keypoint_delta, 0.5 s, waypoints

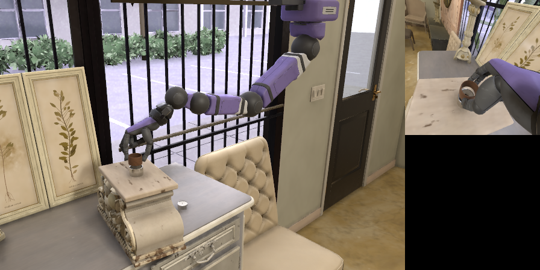R -219 441 1076, -10 92 -38, -100 -9 3, 38, tips 15 17 122, 24 70 123, 6 69 122, -8 29 64, -17 31 56. Base. Camera 703, 0 32 95, 100 0 0

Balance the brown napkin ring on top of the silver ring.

R499505499488499502518503502t502523494i498487497m500491497r500500499l500500501
